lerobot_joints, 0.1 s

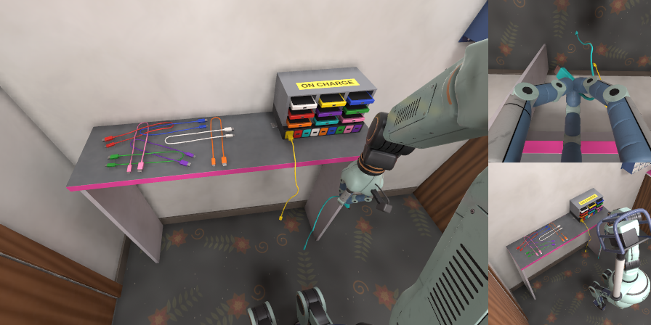R joints 30 4 128 9 39 -90, 289 -174 849, -1 0 -100, 59 81 0, 0, tips 0 -3 144, 5 9 146, -6 9 146. Torso joints 150. Base. Head -15 50. Camera 57 190 1395, 62 -17 -77, -26 -97 0
{"j1.pos": 30.2, "j2.pos": 4.3, "j3.pos": 127.5, "j4.pos": 9.0, "j5.pos": 39.1, "j6.pos": -90.4, "grip.pos": 0, "thumb_x.pos": 0.0, "thumb_y.pos": -3.3, "thumb_z.pos": 143.9, "index_x.pos": 5.3, "index_y.pos": 9.0, "index_z.pos": 146.4, "middle_x.pos": -5.8, "middle_y.pos": 9.0, "middle_z.pos": 146.4, "t1.pos": 149.5, "forward.pos": 0.0, "left.pos": 0.0, "turn_left.pos": 0.0, "pan.pos": -15.1, "tilt.pos": 50.0}

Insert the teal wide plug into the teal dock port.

{"j1.pos": 29.9, "j2.pos": 5.2, "j3.pos": 127.5, "j4.pos": 8.7, "j5.pos": 38.6, "j6.pos": -90.0, "grip.pos": 2, "thumb_x.pos": 0.0, "thumb_y.pos": 10.0, "thumb_z.pos": 135.5, "index_x.pos": -8.1, "index_y.pos": -3.9, "index_z.pos": 135.5, "middle_x.pos": 7.0, "middle_y.pos": -5.8, "middle_z.pos": 135.4, "t1.pos": 173.0, "forward.pos": 0.0, "left.pos": 0.0, "turn_left.pos": 0.0, "pan.pos": -15.1, "tilt.pos": 50.0}
